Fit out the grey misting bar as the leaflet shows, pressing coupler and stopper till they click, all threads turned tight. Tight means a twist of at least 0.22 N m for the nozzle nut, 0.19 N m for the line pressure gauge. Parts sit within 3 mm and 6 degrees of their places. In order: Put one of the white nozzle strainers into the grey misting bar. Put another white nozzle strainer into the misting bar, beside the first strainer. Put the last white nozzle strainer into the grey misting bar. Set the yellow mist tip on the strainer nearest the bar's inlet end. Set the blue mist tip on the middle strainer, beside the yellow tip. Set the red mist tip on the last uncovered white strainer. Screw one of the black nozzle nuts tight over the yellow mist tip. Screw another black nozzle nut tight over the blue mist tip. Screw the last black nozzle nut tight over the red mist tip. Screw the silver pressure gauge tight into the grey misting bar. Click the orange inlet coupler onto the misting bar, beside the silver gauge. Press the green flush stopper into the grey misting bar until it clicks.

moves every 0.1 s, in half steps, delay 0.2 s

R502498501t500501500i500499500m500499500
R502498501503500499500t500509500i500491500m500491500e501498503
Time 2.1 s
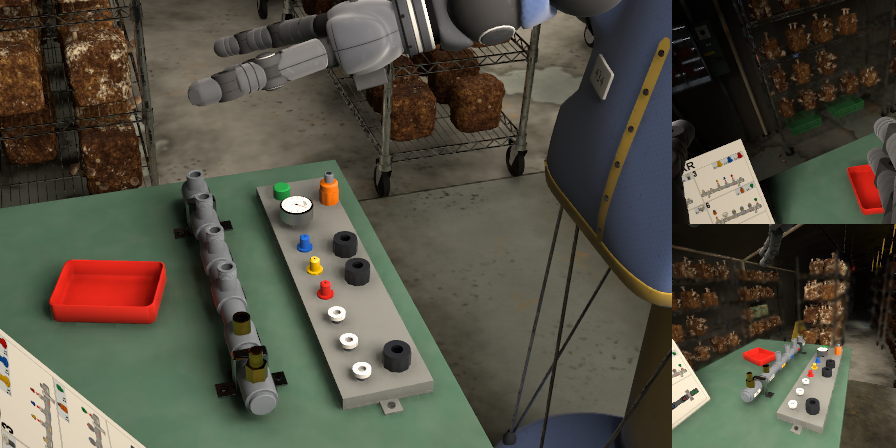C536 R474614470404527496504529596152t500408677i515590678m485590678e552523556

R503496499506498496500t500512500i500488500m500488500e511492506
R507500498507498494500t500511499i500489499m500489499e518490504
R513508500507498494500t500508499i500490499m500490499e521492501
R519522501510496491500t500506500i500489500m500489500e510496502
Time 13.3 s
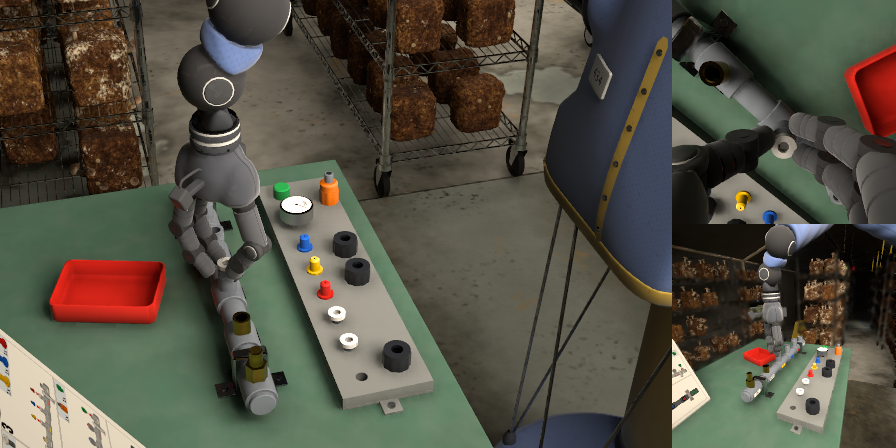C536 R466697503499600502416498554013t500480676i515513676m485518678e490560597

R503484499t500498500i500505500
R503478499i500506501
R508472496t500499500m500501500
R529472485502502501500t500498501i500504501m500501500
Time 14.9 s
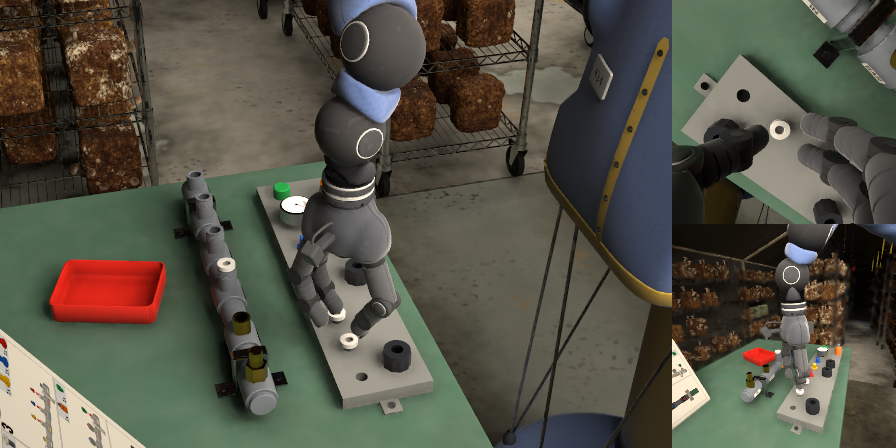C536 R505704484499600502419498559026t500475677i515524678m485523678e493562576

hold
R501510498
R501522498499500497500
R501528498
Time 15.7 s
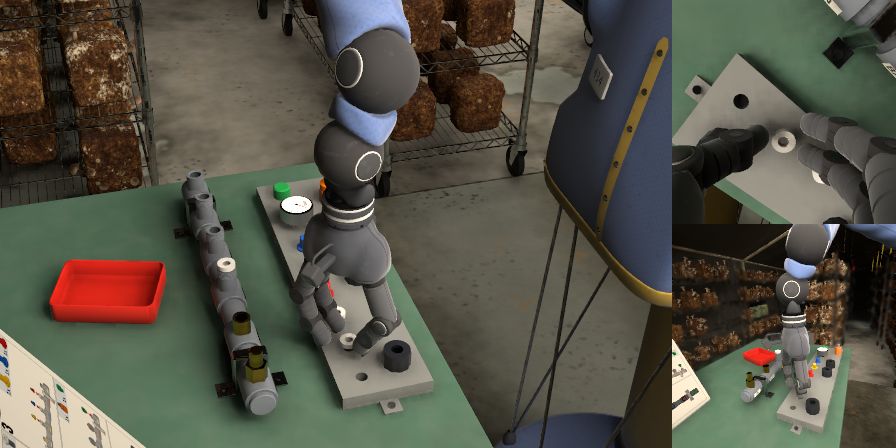C536 R505711483500600502419499559026t500475677i515524678m485523678e490567575

hold
hold
Rt500504500i500496500m500496500
Rt500505500i500495500m500495500
Rt500505500i500495500m500495500
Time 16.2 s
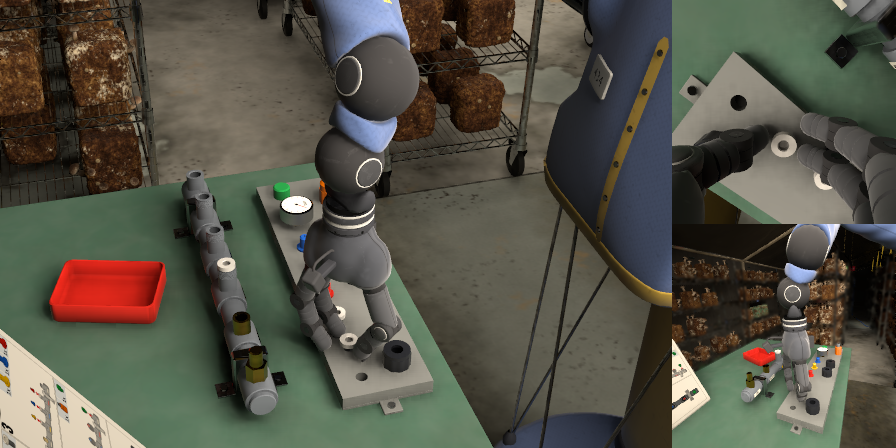C536 R505712484500600501419499559026t500475677i515524678m485523678e489568574

Rt500501500i500499500m500499500
Rt500504499i500497499m500497499
Rt500506498i500496499m500495499
hold
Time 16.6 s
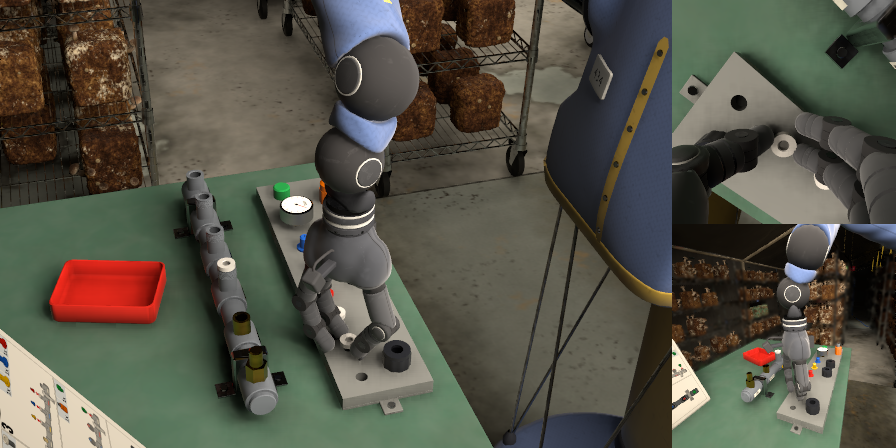C536 R505712484500600501419499559017t500480677i515519678m485519678e489568575

R503492499i500497499m500495498
R503484499t500504499i500498499m500494498
R503476499
R500468500i500499500e512478509
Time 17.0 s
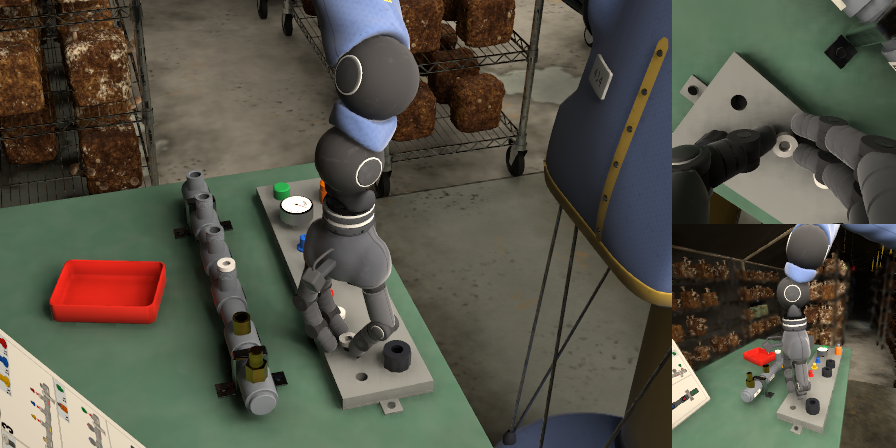C536 R505711484500600501419499559013t500482676i515515677m485519678e490567575

R493448508
R483430517
R463426535
R444434552
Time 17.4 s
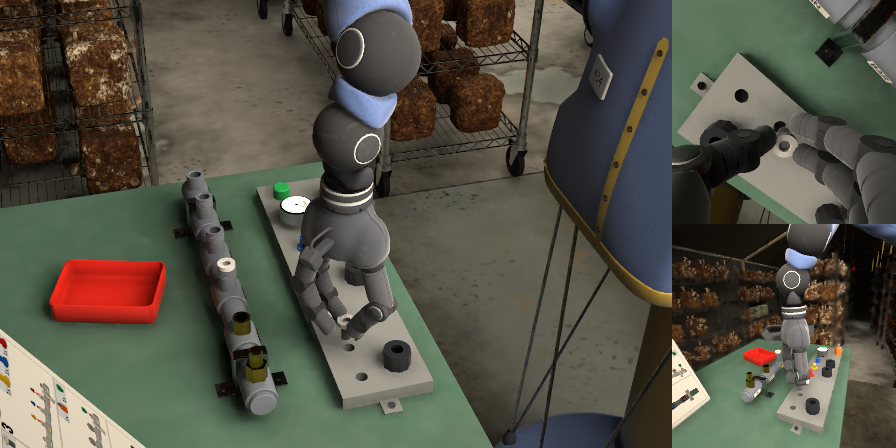C536 R504703485500600501419499559012t500482676i515514677m485519678e492563577

R434448561
R429458565501500503500
R426468566e504482568
R425474568e503486565
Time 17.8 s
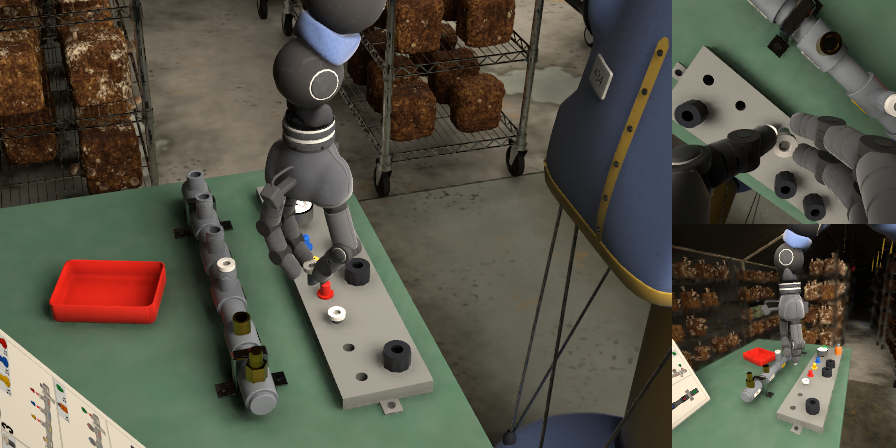C536 R492691496500600501419500559012t500482676i515514677m485519678e494555593

R425480570e499494564
R424486572e498500561
R426496573e496506556
R428500567
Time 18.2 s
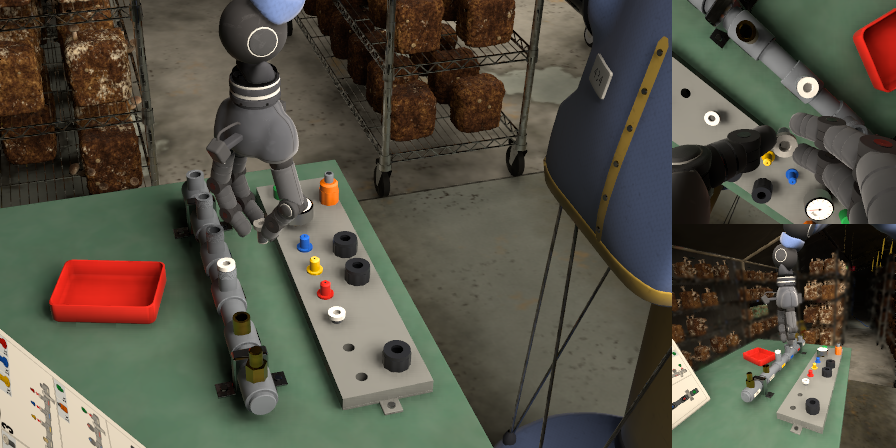C536 R475686511499600501419499559012t500482676i515514677m485519678e494552608

R444508552
R466514532
R484510513
R497502503
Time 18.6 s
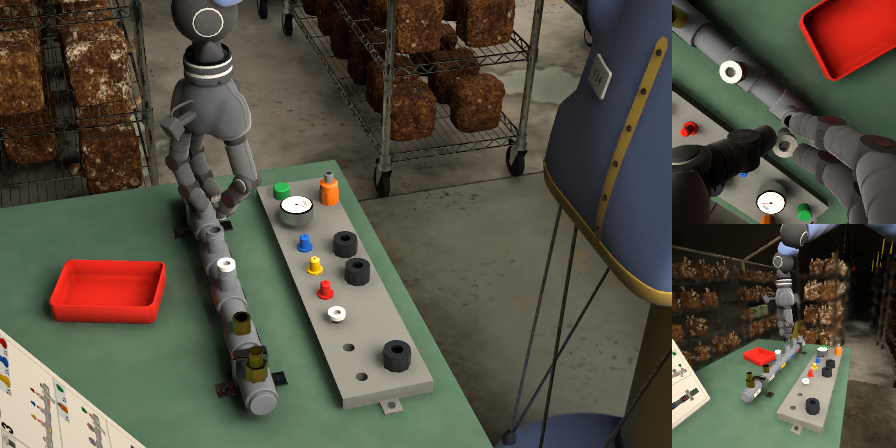C536 R462687524500600501419499559012t500482676i515514677m485519678e493554619

hold
hold
R503502493501500503500
R503508486
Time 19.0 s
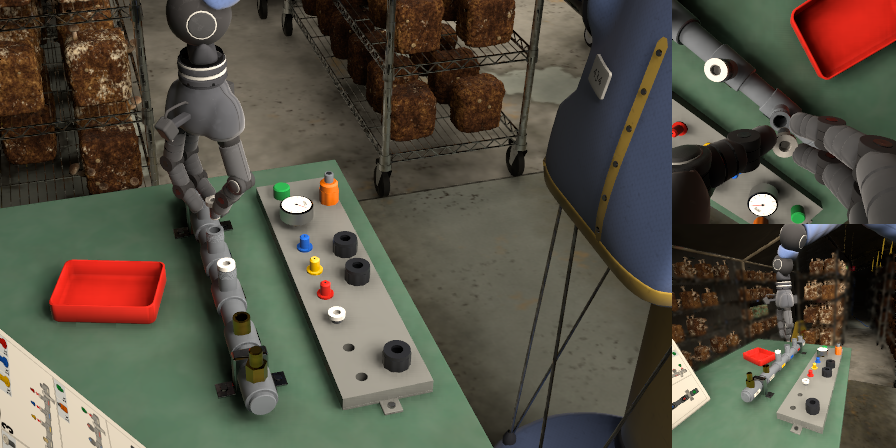C536 R460688526499600501419498559012t500482676i515514677m485519678e493555620

R503510486502500501500
R501510492
R501510496
R503510497
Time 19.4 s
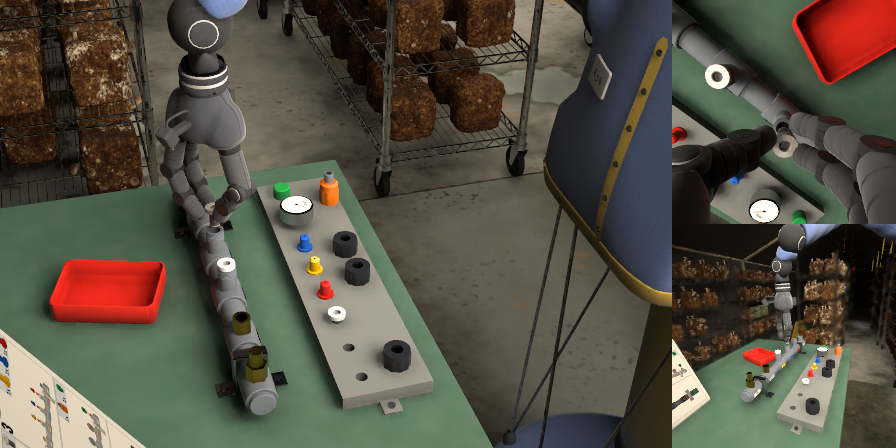C536 R460690524498600502419497559012t500482676i515514677m485519678e492555617

R504512500
R503516499
R503518499
R503516499
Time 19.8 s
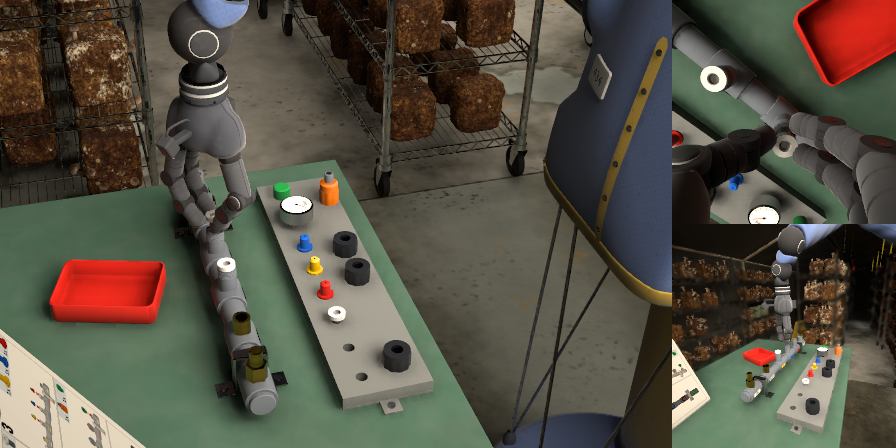C536 R460693524498600502419497559012t500482676i515514677m485519678e491557617

R503514499
R503510499
R503504499
hold
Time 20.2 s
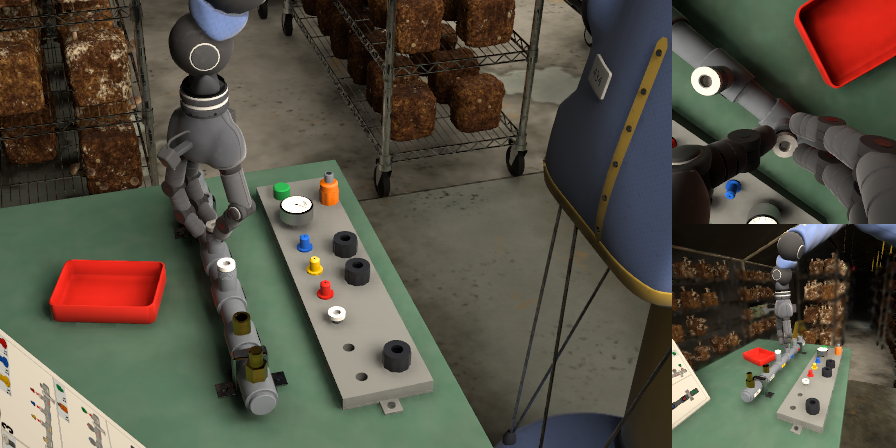C536 R460697524499600502419497559012t500482676i515514677m485519678e489560616

hold
Rt500502499m500497499
R503496499t500499500m500499500
R503494499t500498500i500502500m500502500
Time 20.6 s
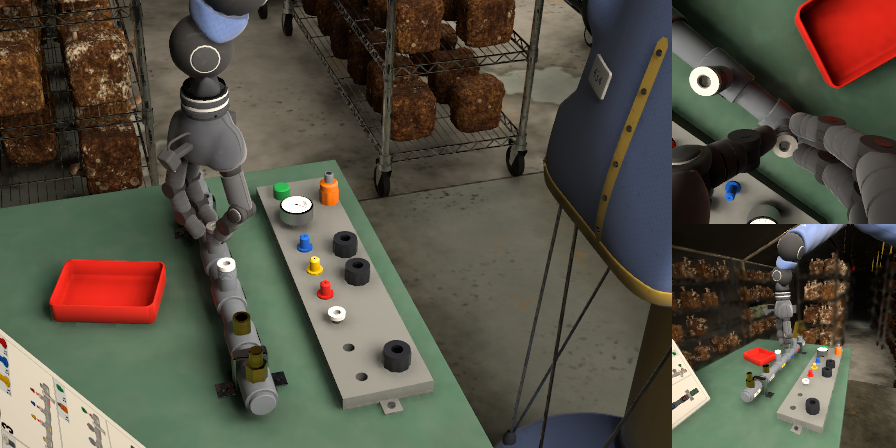C536 R460698524498600502419497559012t500482676i515514677m485519678e489560616

R503492499t500497500i500503500m500503500
R503488497t500497500i500505500m500504500
R503484497t500496500i500505500m500504500
R503476499i500505501m500502500e508488501
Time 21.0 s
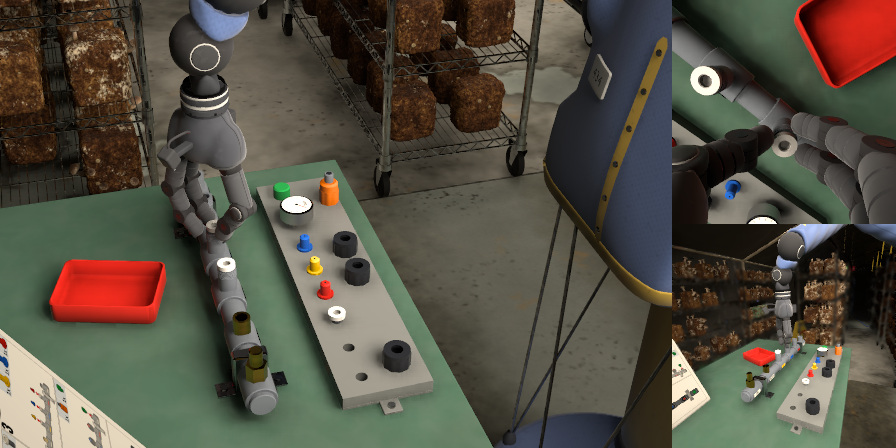C536 R460697524498600502419497559017t500479676i515516677m485521678e489559616

R505472498t500498500i500504501
R525472484i500503501
R546476468500498500500i500502501
R568486455
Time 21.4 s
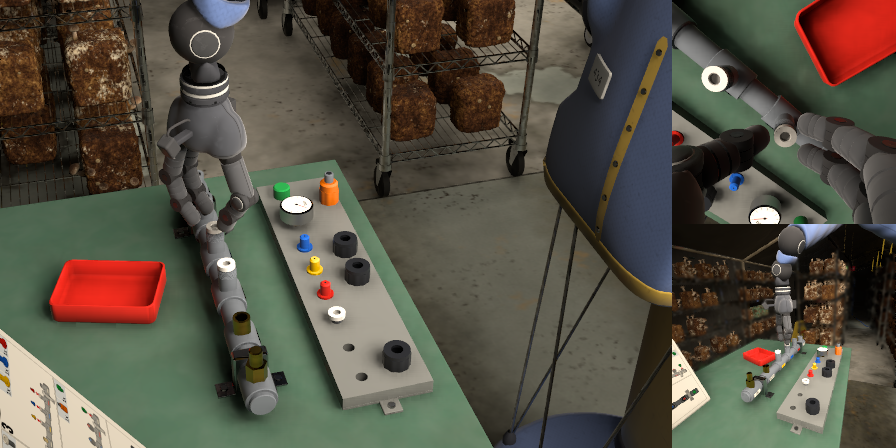C536 R461692523498600502419497559025t500476676i515521677m485524678e491557616

R582498447501498498500i500501500
R587508445501496498500
R587516445e499504451
R584522446498498499500e498508448
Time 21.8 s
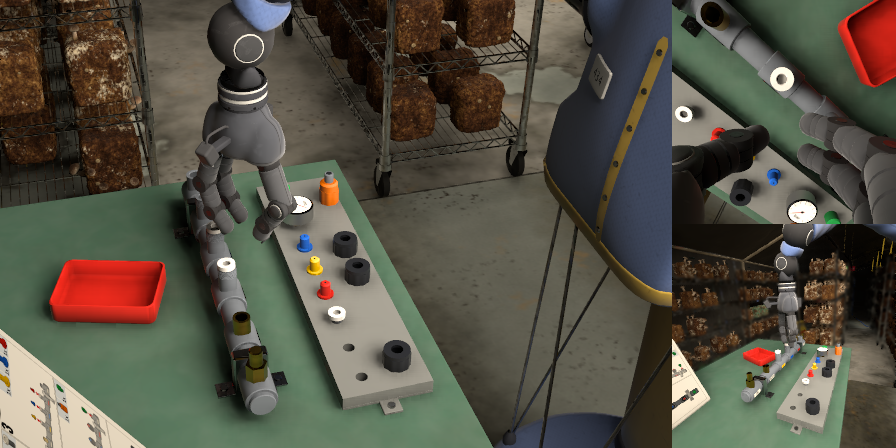C536 R478691512499600503418497557025t500475676i515523678m485524678e493555608

R584528448498496499500
R579536449
R571544454499498497500
R551544468499498497500
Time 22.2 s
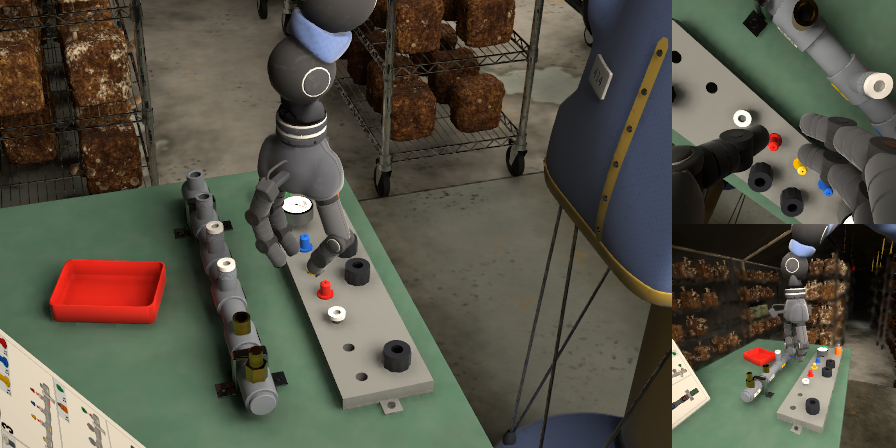C536 R493696502498600502417498555026t500475676i515523678m485524678e493555599

R528538483498498499500
R511520493
hold
R503498499
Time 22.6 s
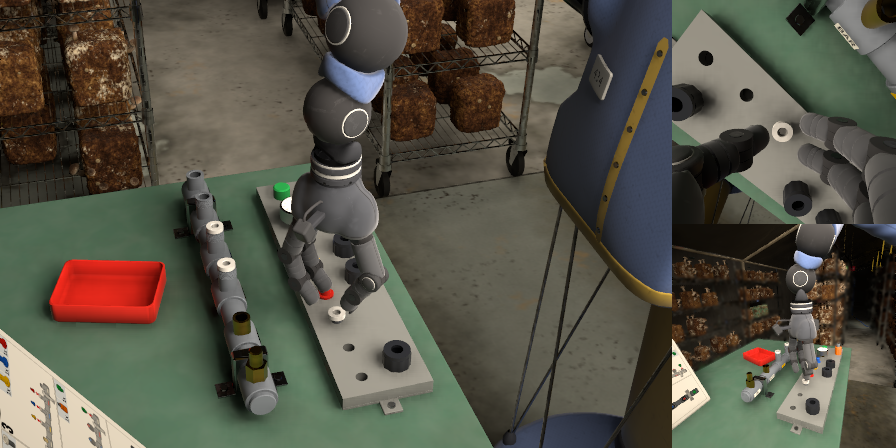C536 R501705496499600502416498554026t500475676i515523678m485524678e490561589

hold
R503502499
R502512501500498500500
R504522501502498501500
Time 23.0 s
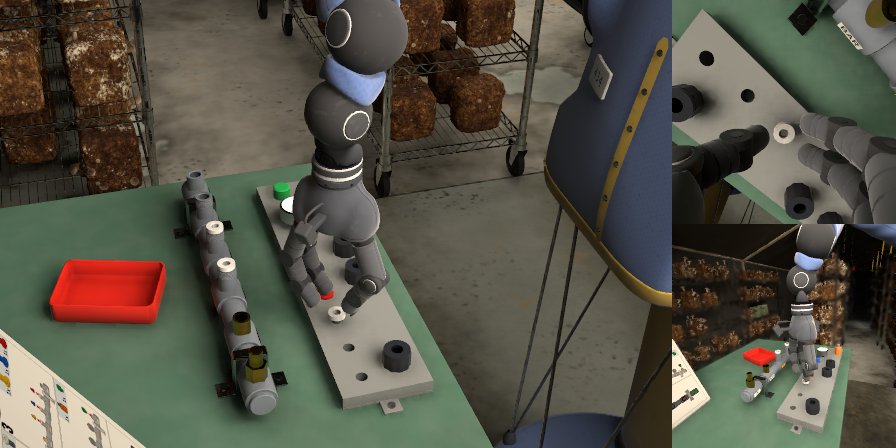C536 R502705496499600501416499554026t500475676i515523678m485524678e490562588

R504526501e492514486
R503526499e493512489
R503520499
R503512499
